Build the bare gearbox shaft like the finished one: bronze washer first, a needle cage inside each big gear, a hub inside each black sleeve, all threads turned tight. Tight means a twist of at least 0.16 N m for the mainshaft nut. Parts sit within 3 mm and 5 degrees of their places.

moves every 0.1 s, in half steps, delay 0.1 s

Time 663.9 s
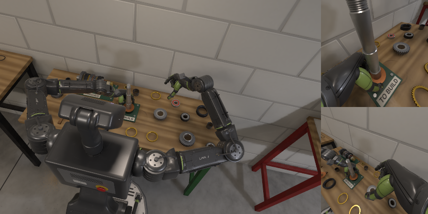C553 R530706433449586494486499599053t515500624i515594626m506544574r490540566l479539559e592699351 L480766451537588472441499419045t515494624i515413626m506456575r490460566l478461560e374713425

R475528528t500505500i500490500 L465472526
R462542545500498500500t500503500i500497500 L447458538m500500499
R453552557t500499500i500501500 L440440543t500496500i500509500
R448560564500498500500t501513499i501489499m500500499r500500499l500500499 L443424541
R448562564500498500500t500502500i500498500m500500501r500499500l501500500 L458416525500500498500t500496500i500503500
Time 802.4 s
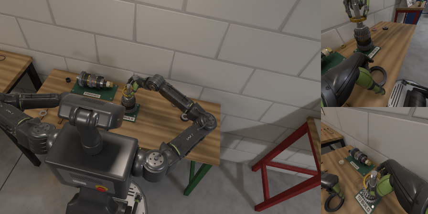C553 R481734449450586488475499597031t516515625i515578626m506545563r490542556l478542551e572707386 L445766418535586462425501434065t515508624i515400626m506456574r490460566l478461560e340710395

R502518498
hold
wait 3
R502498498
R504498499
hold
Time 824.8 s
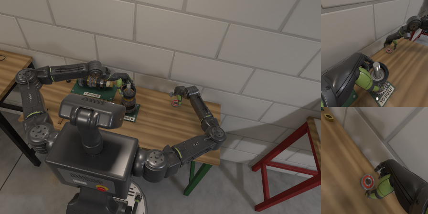C553 R554769469500600501479499598046t515505625i515589625m507543574r490540566l479539559e582712372 L479732451542586471442501419049t514495625i515408627m506455562r490456555l478458551e371699424

L495494497494500489500t504473498
L495496497494500489500
L496494499496500491500
L496494499497500495500
L498496498
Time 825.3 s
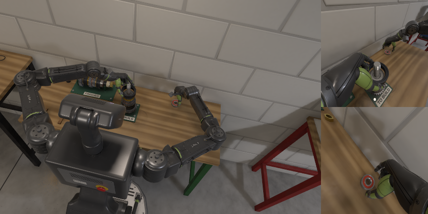C553 R554769469500600501479499598046t515505625i515589625m507543574r490540566l479539559e582712372 L479732451548581467442502419049t514495625i515408627m506455562r490456555l478458551e369702423

hold
hold
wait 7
Rt500499500i500501500m500500501
Rt500496500i502505500m499501512
Rt500490500i505511500m498513534
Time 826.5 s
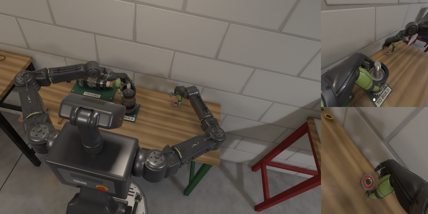C553 R554769469500600501479499598047t515504625i515590625m506543575r490540566l479539559e582712372 L479732451549581467442502419049t514495625i515408627m506455562r490456555l478458551e369702423

Rt500486499i506511500m499544547
Rt500488498i506510498m501557535
Ri504505499m502547514
Ri502503499m501524501
hold
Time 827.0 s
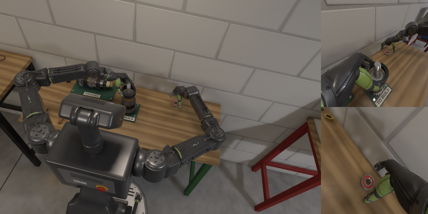C553 R554769469500600501479499598096t515489623i523605624m506598626r490540566l479539559e582712372 L479732451549581467442502419049t514495625i515408627m506455562r490456555l478458551e369702423

hold
hold
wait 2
Rt500516502i500491500m500489500
Ri500490500m500488500
Ri500490500m500488500
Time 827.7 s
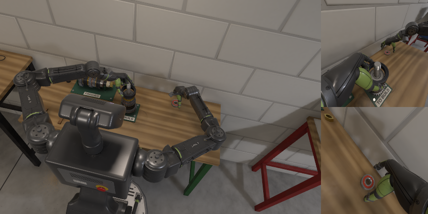C553 R554769469500600501479499598086t515497624i523596626m506600625r490540566l479539559e582712372 L479732451549581467442502419049t514495625i515408627m506455562r490456555l478458551e369702423

Rt500503499i500498499m500495500
Rt500501500i500497500m500495500
Rt501509500i500496500m500495500r500500499
Rt500501500i500498500m500497500r499500500
hold
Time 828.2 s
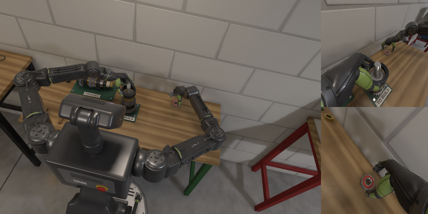C553 R554769469500600501479499598069t515506625i523589626m506590625r490540566l479539559e582712372 L479732451549581467442502419049t514495625i515408627m506455562r490456555l478458551e369702423

Rr500500501
Rt500498500
hold
R500502498
R500510498 L498500498502500498500
R500520498 L497506496
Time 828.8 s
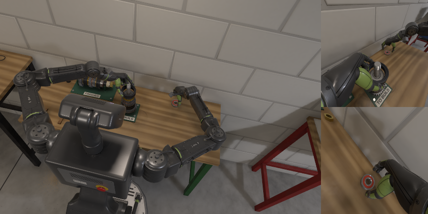C553 R554769469500600501479499598069t515504624i523589625m506589625r490540566l479539559e582712372 L479732451549581467442502419049t514495625i515408627m506455562r490456555l478458551e369702423

R499526496 L497514496500500498500
R497526496 L498520498
R498520498 L498524498
R498514498 L500520498
L500510498
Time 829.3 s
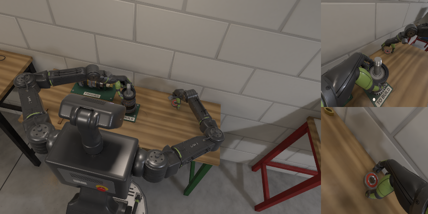C553 R554776468500600501479499598069t515504624i523589625m506589625r490540566l479539559e581715372 L478738451550580467442502419049t514495625i515408627m506455562r490456555l478458551e368705423

R500498498
hold
Rt500505500i500495500m500495500
hold
Ri500495500m500495500
Rt500504500i500495500m500495500
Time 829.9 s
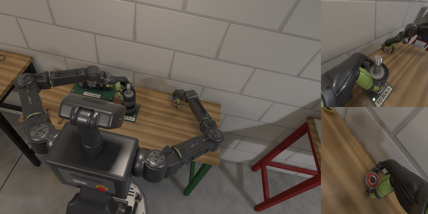C553 R554776468500600501479499598061t515508624i523584625m506584625r490540566l479539559e581715372 L478739451550580467442503419049t514495625i515408627m506455562r490456555l478458551e368706423

Rt500504500i500495500m500495500
Rt500504500i500495500m500495500
Rt500504500i500495500m500495500
Rt500499500i501500500m500495500
Rt500506499i500497499m500497499r500500499
Rt502525496i499489498m500490497r500500497l500500498
